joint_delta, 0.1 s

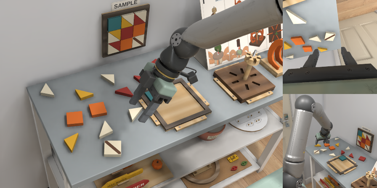R joints -21 18 10 116 40 36 100, 427 330 147, 2 51 -86, -98 16 7, 62. Torso joints 461. Camera -87 681 823, 58 -40 -70, -50 -86 8

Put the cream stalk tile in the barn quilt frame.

R412555462488450419632500
